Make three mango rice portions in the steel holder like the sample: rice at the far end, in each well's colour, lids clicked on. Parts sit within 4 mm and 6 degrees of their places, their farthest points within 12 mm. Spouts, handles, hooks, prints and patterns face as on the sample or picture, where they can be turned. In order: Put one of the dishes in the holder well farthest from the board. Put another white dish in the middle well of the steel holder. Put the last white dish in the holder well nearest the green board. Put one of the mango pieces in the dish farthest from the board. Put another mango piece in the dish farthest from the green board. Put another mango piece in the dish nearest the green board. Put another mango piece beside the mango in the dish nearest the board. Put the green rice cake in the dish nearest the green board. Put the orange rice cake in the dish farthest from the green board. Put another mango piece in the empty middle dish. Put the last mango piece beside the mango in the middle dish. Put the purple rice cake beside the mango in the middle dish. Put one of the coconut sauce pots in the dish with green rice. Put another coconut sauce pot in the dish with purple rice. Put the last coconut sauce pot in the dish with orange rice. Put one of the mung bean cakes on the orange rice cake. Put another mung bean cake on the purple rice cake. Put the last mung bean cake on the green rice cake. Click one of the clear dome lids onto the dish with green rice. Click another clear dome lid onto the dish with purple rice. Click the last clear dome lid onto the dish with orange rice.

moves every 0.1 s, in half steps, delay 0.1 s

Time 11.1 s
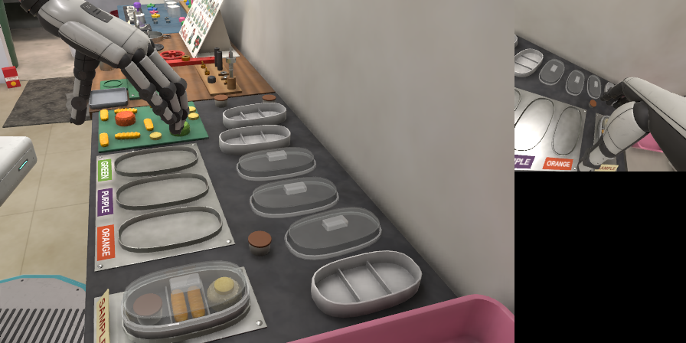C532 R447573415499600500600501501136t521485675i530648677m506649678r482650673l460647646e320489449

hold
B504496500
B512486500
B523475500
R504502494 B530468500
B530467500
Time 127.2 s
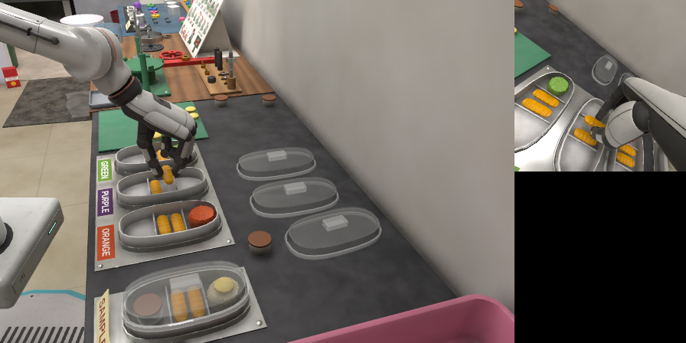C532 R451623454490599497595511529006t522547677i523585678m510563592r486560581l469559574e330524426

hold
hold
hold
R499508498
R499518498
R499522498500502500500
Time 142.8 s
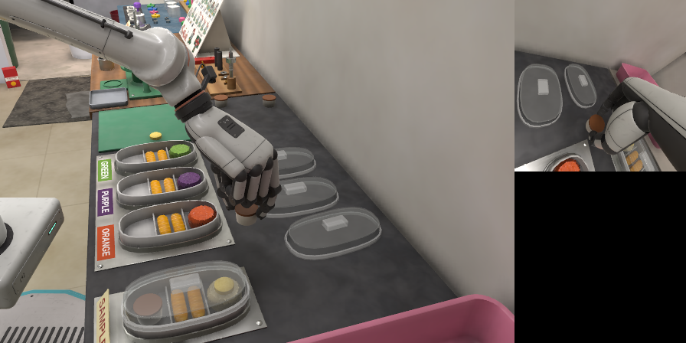C532 R493616415501600500590499457022t522536676i521597678m509563591r486560582l469559574e361524428

R422500572505502507500
R422500572506502508500
R419502571504502509500
R421502570504502509500
R422500572506504508500
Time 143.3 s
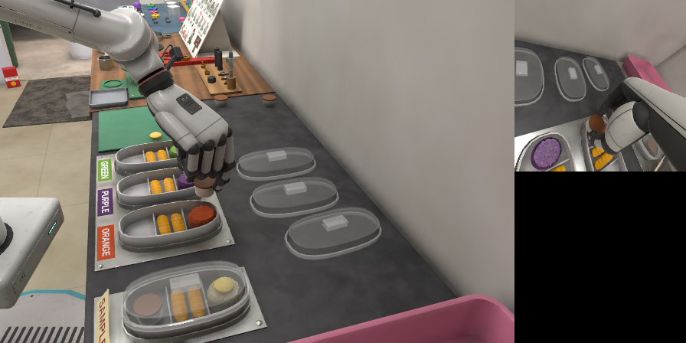C532 R472615435496600503589505454022t522536676i521597678m509563591r486560582l469559574e344522428

R424500571507504510500
R423502569505502511500
R421502570504502509500
R422502572504502509500
R422502572507502510500
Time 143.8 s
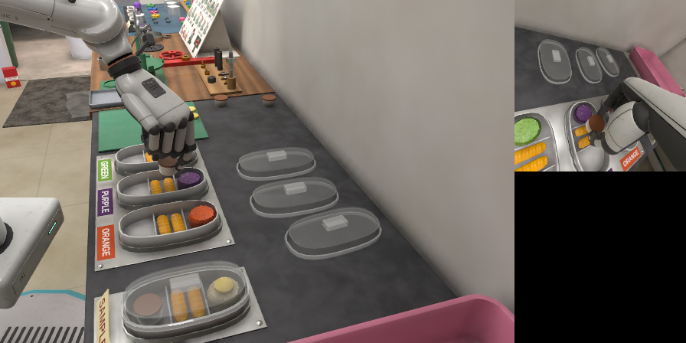C532 R448615457490599506586511451022t522536676i521597678m509563591r486560582l469559574e332524420

R422502572507502510500
R423508569504502509500
R428516565504502509500
R444524552506502508500
R463526535506502508500
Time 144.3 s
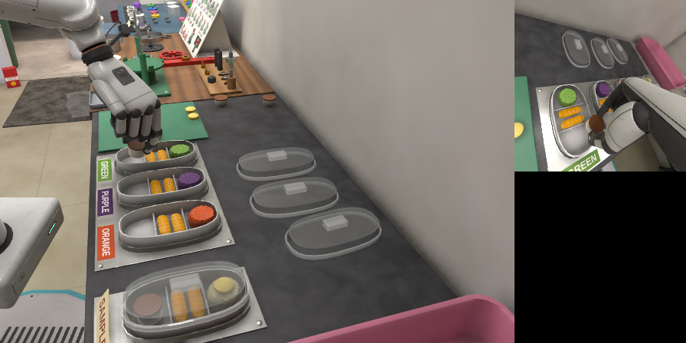C532 R428618476485599509584517449022t522536676i521597678m509563591r486560582l469559574e332525415

R480520515
hold
R499500498
hold
hold
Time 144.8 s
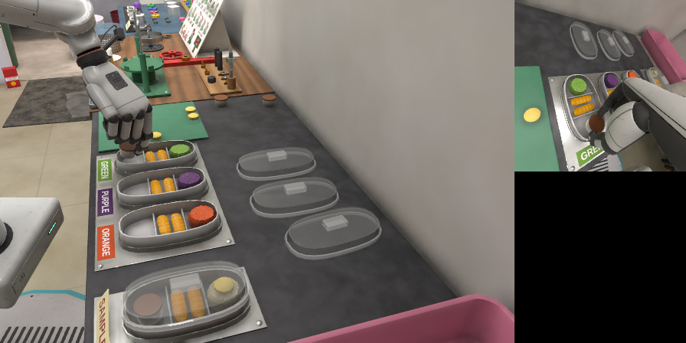C532 R424621479483598511583521449022t522536676i521597678m509563591r486560582l469559574e333524415

hold
R502500499
hold
hold
hold
R499510498
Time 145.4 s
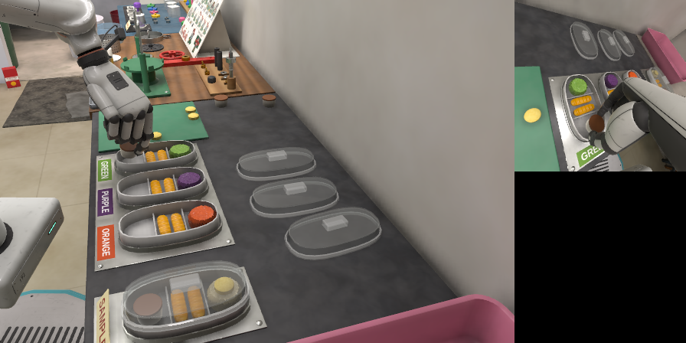C532 R424621480482598511583521449022t522536676i521597678m509563591r486560582l469559574e333524415

R499518498
R499520498
R501518497
R501514497
R500508500t500504499i501496499r500500499
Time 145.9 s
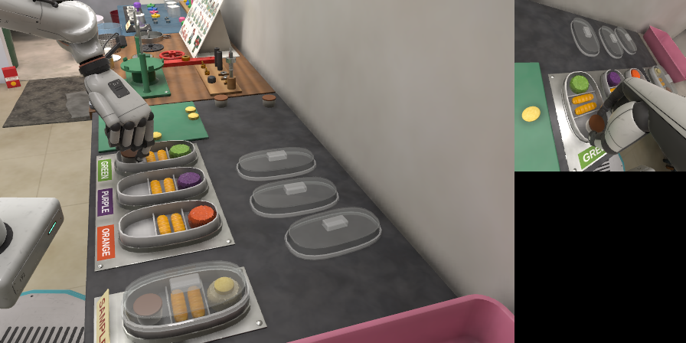C532 R424626479482598511583521449022t522536676i521597678m509563591r486560582l469559574e334524416

Rt500501500i500499500
Rt500499500i500501500r500500501
Rt500499500i500501500r500500501
Rt500498500i500502500
Rt500497500i500502500
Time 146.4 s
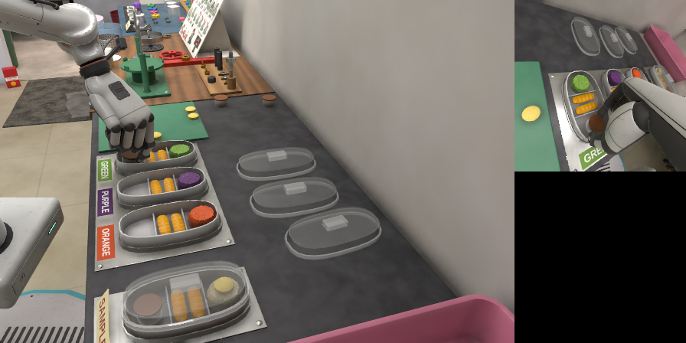C532 R424626480482598511583521449024t521535676i521598678m509563591r486559582l469559574e334524416

Rt500496500i500503500m500500502r500500501l500499501
Ri500503500m500499507r500499506l500499502
Rm500500509r500498506l501496505
Rm500500509r500500505l502496505
Rm500500507r500500503l501497505
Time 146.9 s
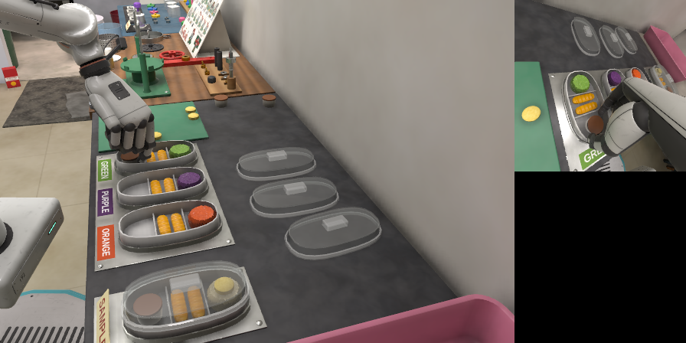C532 R424626480482598511583521449030t521531676i521602678m509562600r486558588l470555579e334524416

Rm500500503r500500503l501500502
Rm499500503r500500503l500500502
Rr500500503l500500502
Rr500499502l500500502
Rr500499502
Rl501501501
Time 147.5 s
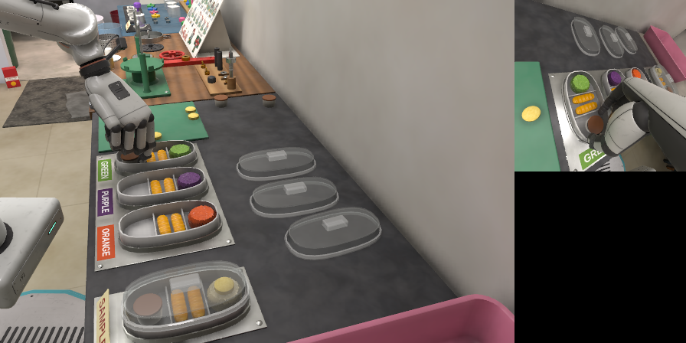C532 R424626480482598511583521449030t521531676i522603678m508562605r486557594l470554583e334524416

R499498498l501501501
R499482498l500501501
R503464503t500496500i500503500
R513460527499498498500t500495500i500504500
R524468553497496497500
R536484576496494495500
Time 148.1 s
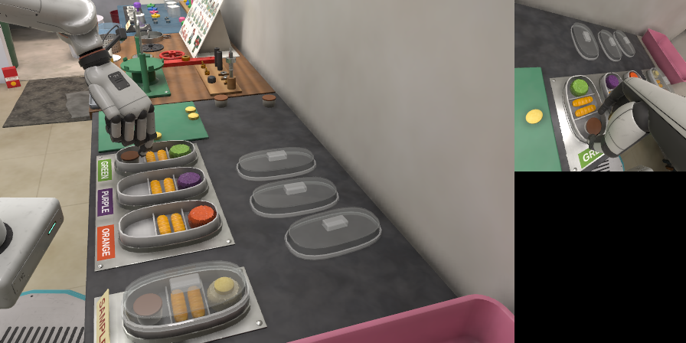C532 R426620484484598511584520449035t521527676i522606678m508562605r486557594l469555584e337523419

R543494591498492494500
R545498596498494494500
R545498596500494494500
R545500596500494494500
R547500595501494493500
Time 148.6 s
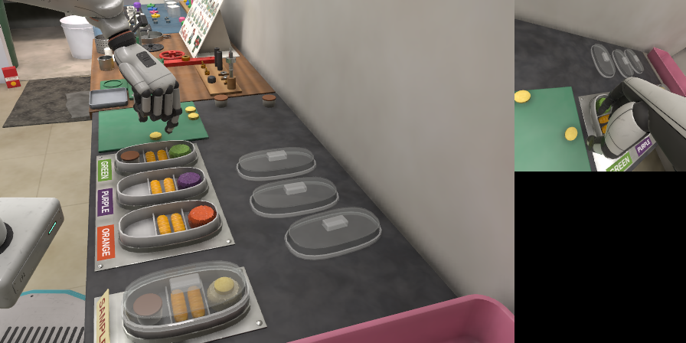C532 R437618506487599506587514453037t521526676i522607678m508562606r486557594l469555584e351523434

R547500595501494493500
R544500594499494492500
R544500594499492492500
R545498596501492493500
R547498595501494493500
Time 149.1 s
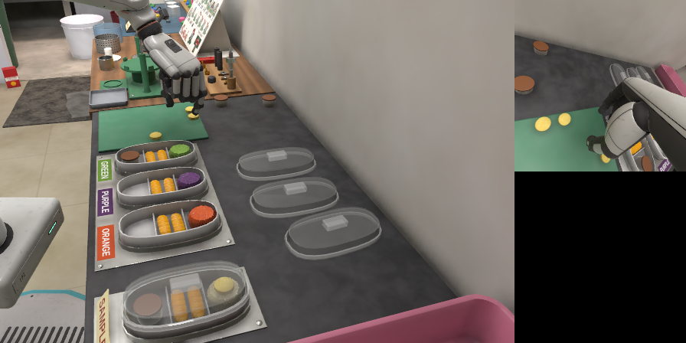C532 R451619535493600502591507459037t521526676i522607678m508562606r486557594l469555584e368531460

R545498596501494491500
R544500594501494491500
R544500594501494493500
R543508591500494494500
R540514585500492494500
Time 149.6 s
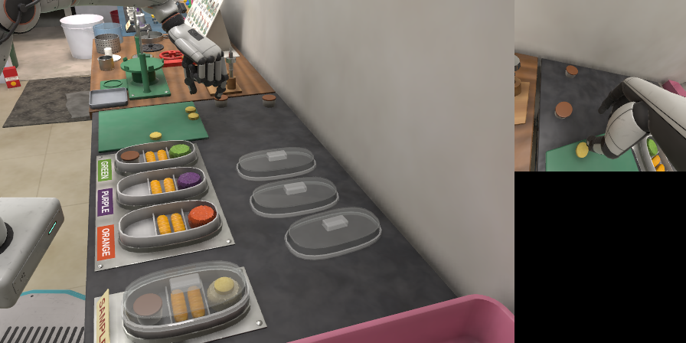C532 R463619559498600500593502463037t521526676i522607678m508562606r486557594l469555584e377544478

R533524568501494493500
R524528546502496495500
R512520523
R503504507503498497500
hold
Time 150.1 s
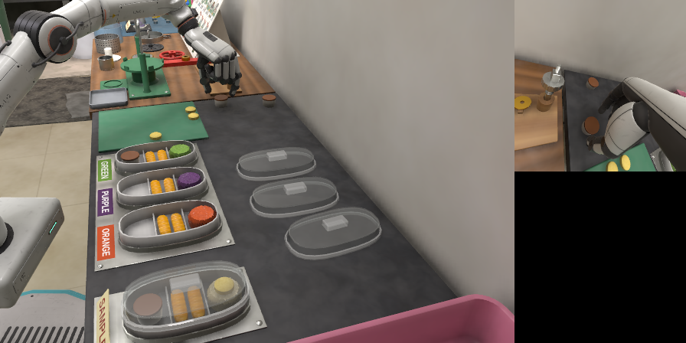C532 R471625575501600498594498467037t521526676i522607678m508562606r486557594l469555584e384563492

hold
R499498498
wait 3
R498496496
hold
hold
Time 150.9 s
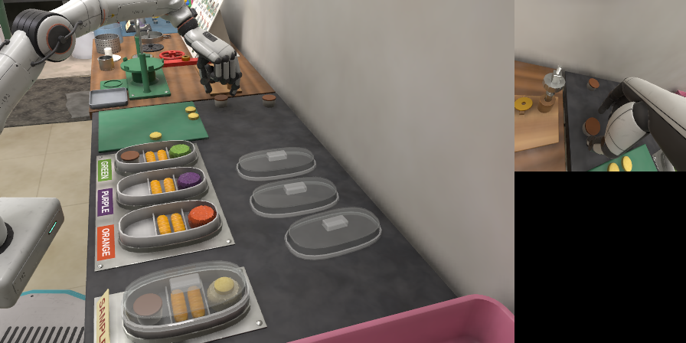C532 R471625575503600499595497468037t521526676i522607678m508562606r486557594l469555584e384561491

hold
R497510499
R497520499
R497522499
R497516499t500504500i499497500
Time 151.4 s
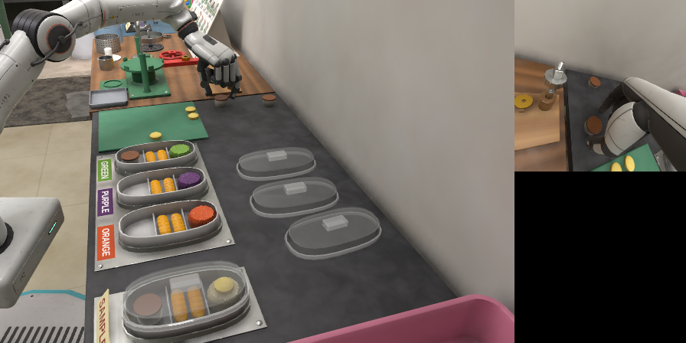C532 R471628575503600499595497468037t521526676i522607678m508562606r486557594l469555584e384561492

R497512499t500509500i499492500
R499506498t500513500i500488500
R499500498t500511500i500487500
Rt500502500i500496499m500500499r500500499
Rt501504499i501495498m501500496r500500496l501501497
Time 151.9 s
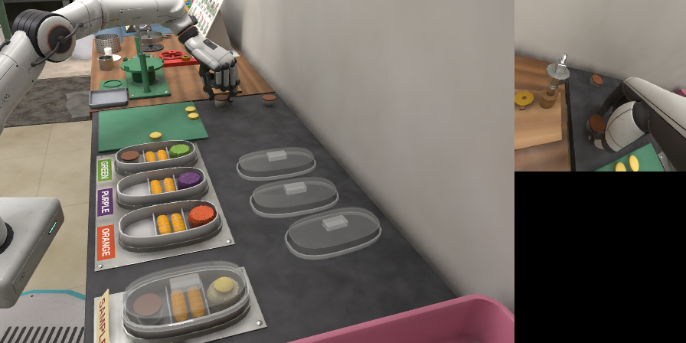C532 R471630575503600499595497468022t521537677i521598679m508562605r486557594l469555584e384562492

Rm501500495l501501496
Rt501508499i501493499m500500495r500500496
Rt500507499m500500495r500500496l501501496
Rm500500496r500500496
Ri500493499m500500496r500501496l500501497
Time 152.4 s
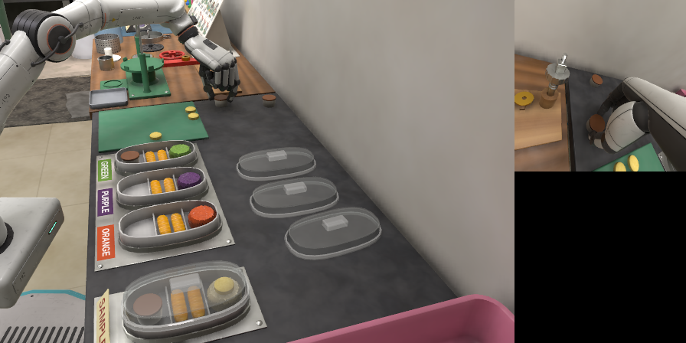C532 R471630575503600499595497468021t522537677i522597678m509562598r486557588l470557579e384562492

R499494498m500500496r500501496l500501497
R498470496
R497446493m500501497r499501497l500501497
R489434470501502502500
R483442444502504504500
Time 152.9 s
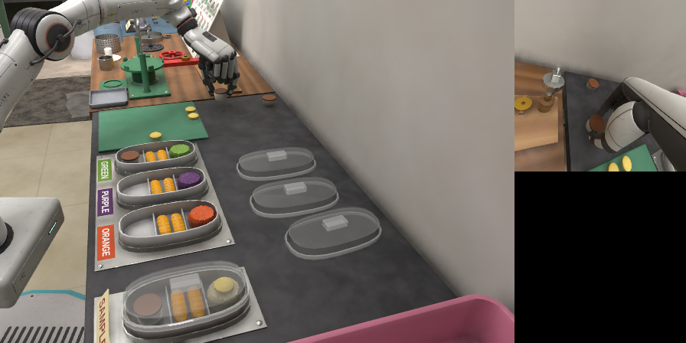C532 R470623574503600499595497468021t522537677i521597678m509562593r486558583l470558574e383561491

R478460422502504506500m500501499r500502499
R474482407500504506500
R470494398500506504500
R469496396502506504500
R470498393502506506500
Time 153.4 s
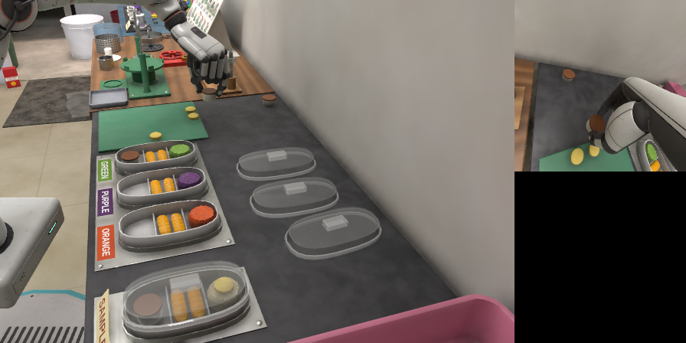C532 R463616551499600502593502464022t522537677i521597678m509564591r486560582l469559574e376541473

R470498393500506506500
R470496393499506507500
R469496396500506506500
R470498393500506506500
R470498393500504504500
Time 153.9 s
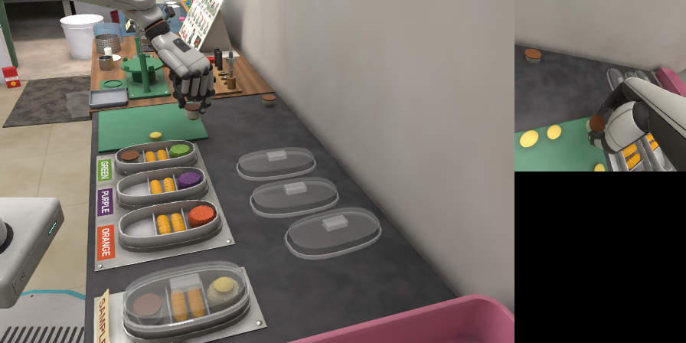C532 R454616519493600505591508458022t522537677i521597678m509564591r486560582l469559574e362526447

R470496393498504505500
R470496393499506507500
R471498395500506506500
R470498393500506504500
R470498393500506504500
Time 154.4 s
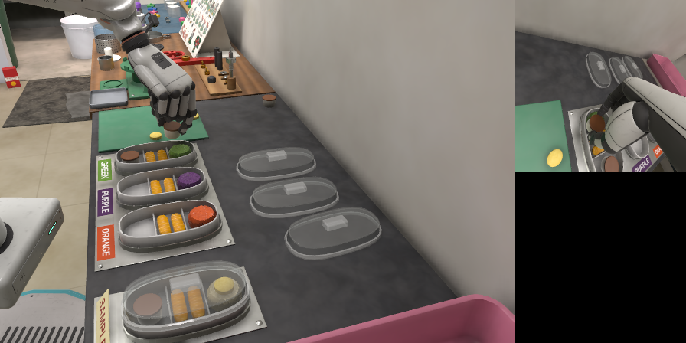C532 R447616493490599507588513455022t522537677i521597678m509564591r486560582l469559574e350522431

R472498392499506507500
R471498395499506507500
R471498395500504504500
R471502395500504504500
R474508396498506505500
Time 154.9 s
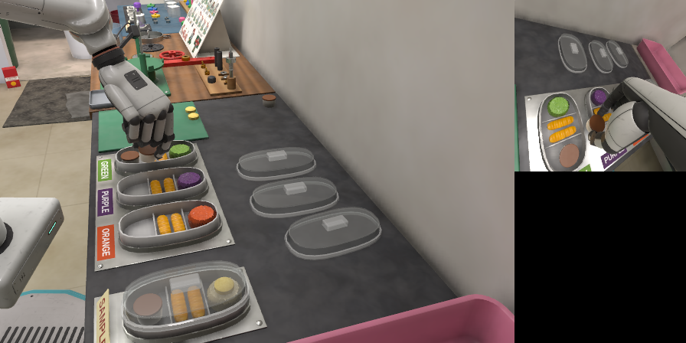C532 R438616464485598510586518451022t522537677i521597678m509564591r486560582l469559574e331524418

R478518416498506505500
R486524441
R493518468
R498506490498500501500
Rt499506499
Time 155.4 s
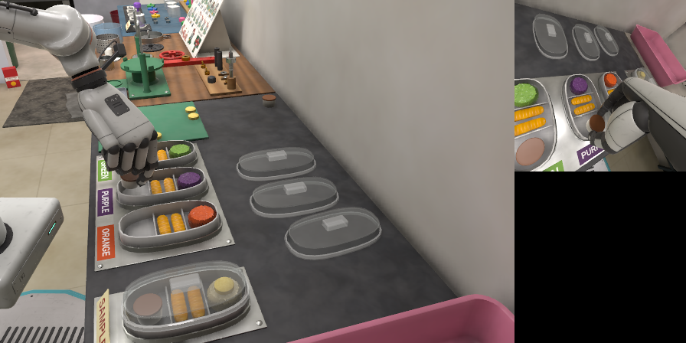C532 R433621447483598511583520449022t521537677i521597678m509564591r486560582l469559574e319527418

hold
R502498499498500501500
hold
R502500499
R504504500
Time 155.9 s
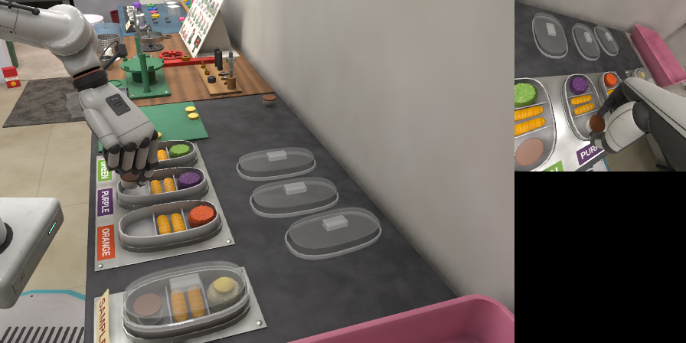C532 R433621447482598510583520449022t520537677i521597678m509564591r486560582l469559574e320527418

R507510501
R504522500
R500528500
R500520500
R500508500t500504499i501496499
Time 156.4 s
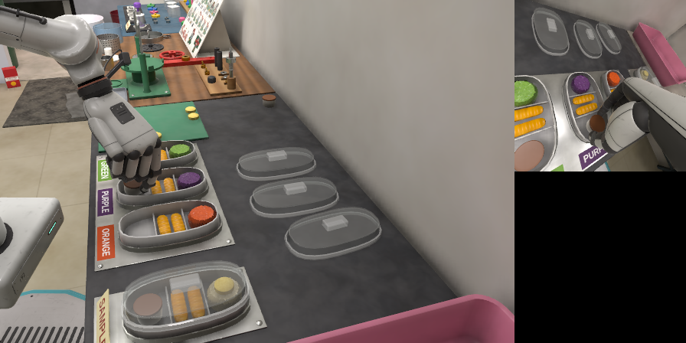C532 R434626448482598510583521449022t520537677i521597678m509564591r486560582l469559574e322526419

Rt500501500i500499500
Rt500499500i500501500
Rt500498500i500502500
Rt500498500i500502500
Rt500497500i500502500
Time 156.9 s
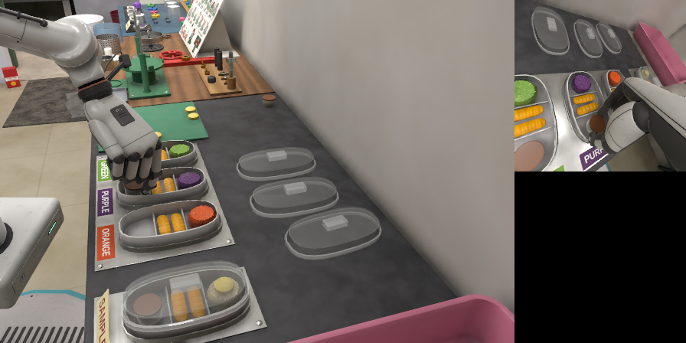C532 R434626448482598510583520449026t520534677i521599678m509564591r486560582l469559574e322526419

Rt500495500i500504500m500499504r500499503l500499502
Rt501496500i500503500m500499508r500497505l500500504
Rt501498500m500500509r500496506l500498504
Rm500500508r500497505l500499503
Rm500499505r500498504l501497505
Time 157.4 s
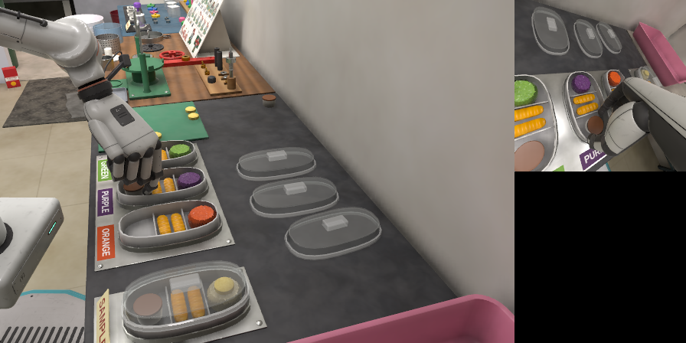C532 R434626448482598510583520449031t521530677i521603678m509563600r486556587l469557578e322526419

Rm499499504r500500503
Rr500500503l501498504
Rr500501502l501500503
Rm500500501r500501502
Rr500501502
hold
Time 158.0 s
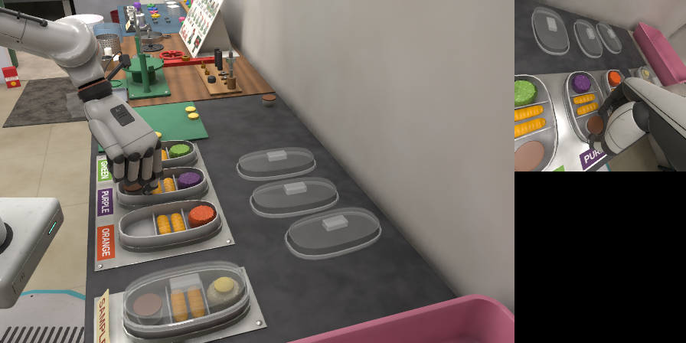C532 R434626448482598510583520449031t521530677i521603678m509561605r486556593l470555584e322526419

R499492498
R499476498
R507462510502500499500t500496500i500503500
R521462535503496497500i500504500
R536474561503494497500
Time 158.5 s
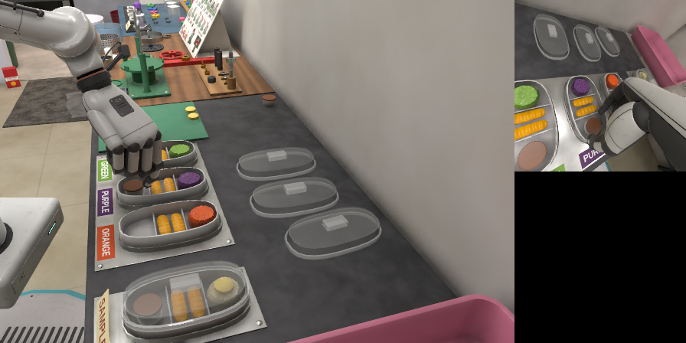C532 R435621450483598511584520449033t521529677i521605678m509561605r486557594l470555584e321526419

R548486582503492497500
R551496591504492494500
R553500595503492492500
R553500595506492493500
R556498596506490493500
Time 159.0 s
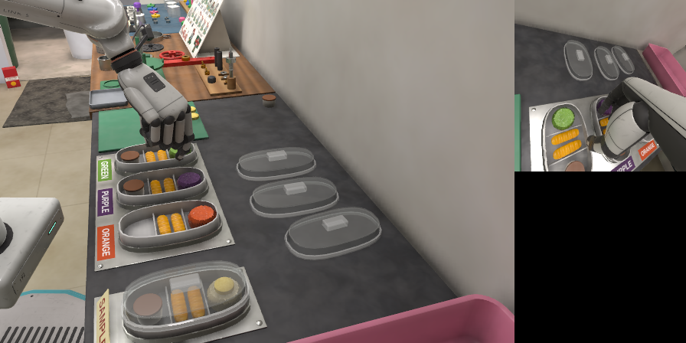C532 R449618473487599511588517456036t521526677i521607678m509561605r486557594l470555584e338523423

R555498594508490492500
R555500594507492491500
R555500594507492491500
R555498594505492491500
R555498594505492491500
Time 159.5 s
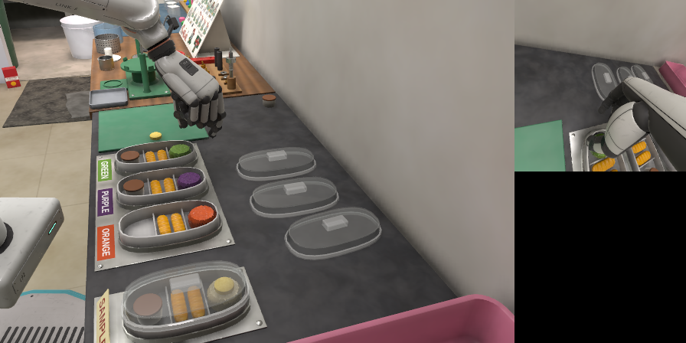C532 R464618500492599514592513464036t521526677i521607678m509561605r486557594l470555584e356523435

R555498594508490492500
R554498592508490492500
R554498592507492491500
R555498594507492491500
R554498592505492491500
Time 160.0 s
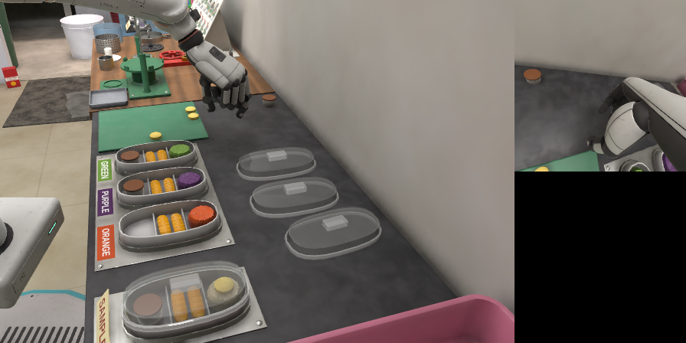C532 R480619527496599516596508472036t521526677i521607678m509561605r486557594l470555584e372529451

R555498594505492491500
R554498592507492491500
R554496592507490491500
R555496594507490491500
R555500590507492491500
